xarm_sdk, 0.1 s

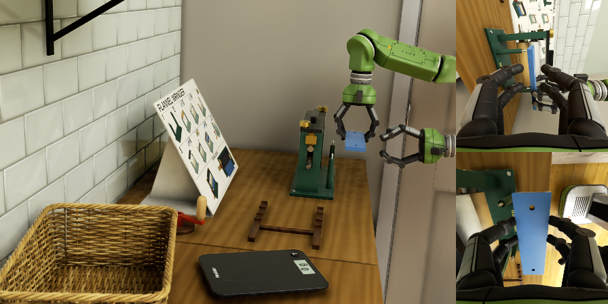R 600 -165 1041, 0 0 -100, -100 0 0, 48, tips 18 -31 146, 18 33 146, -18 32 146, -18 -31 146. L 521 -77 1039, 100 0 -9, 9 -10 99, 27, tips 19 22 147, 18 -22 146, -18 -22 146, -18 22 147. Base. Camera 666 1589 1442, 16 -95 -26, -98 -18 5
right.set_servo_cartesian([600.2, -165.1, 1040.9, -179.8, 0.1, -90.0])
right.set_gripper_position(321)
right.move_thumb(18.3, -31.1, 145.9)
right.move_index(18.4, 32.5, 146.1)
right.move_middle(-18.4, 32.5, 146.0)
right.move_ring(-18.4, -31.3, 145.9)
left.set_servo_cartesian([521.1, -76.7, 1038.9, 95.0, -5.7, 89.4])
left.set_gripper_position(184)
left.move_thumb(18.6, 21.8, 146.8)
left.move_index(18.4, -21.6, 146.4)
left.move_middle(-18.4, -21.9, 146.3)
left.move_ring(-18.4, 22.0, 146.5)
base.move(0.0, 0.0, 0.0)

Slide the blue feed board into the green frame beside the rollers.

right.set_servo_cartesian([600.1, -165.3, 1041.1, -179.8, 0.1, -90.0])
right.set_gripper_position(223)
right.move_thumb(18.3, -10.1, 139.9)
right.move_index(18.4, -0.4, 135.1)
right.move_middle(-18.4, 0.5, 135.5)
right.move_ring(-18.4, 0.1, 134.9)
left.set_servo_cartesian([530.2, -94.5, 1034.0, 91.0, -1.1, 89.5])
left.set_gripper_position(186)
left.move_thumb(18.6, 21.3, 146.2)
left.move_index(18.4, -21.9, 146.5)
left.move_middle(-18.4, -22.2, 146.4)
base.move(0.1, 0.0, 0.0)
